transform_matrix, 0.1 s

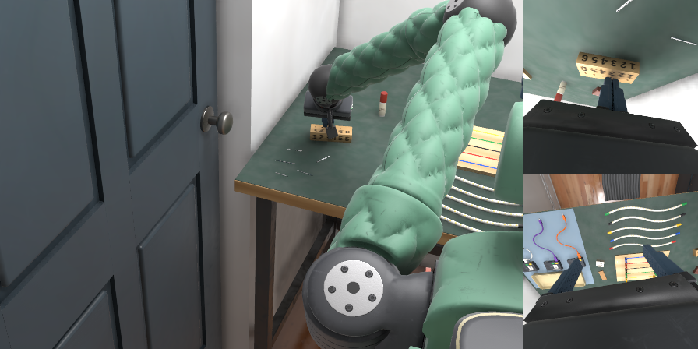R 734 -44 321, 0 0 -100, 0 100 0, 110. L 956 429 47, 57 5 -82, -8 100 0, 1. Camera -685 177 1056, 79 20 -58, 26 -97 2
right matrix: -1.000 0.000 -0.002 0.734 0.000 1.000 0.000 -0.044 0.002 0.000 -1.000 0.321; gripper: 0.110
left matrix: -0.817 -0.085 0.571 0.956 -0.067 0.996 0.051 0.429 -0.573 0.003 -0.820 0.047; gripper: 0.001

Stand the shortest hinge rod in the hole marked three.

right matrix: -1.000 -0.001 -0.001 0.734 -0.001 1.000 -0.001 -0.044 0.001 -0.001 -1.000 0.321
left matrix: -0.817 -0.085 0.571 0.955 -0.067 0.996 0.051 0.430 -0.573 0.004 -0.820 0.043; gripper: 0.004
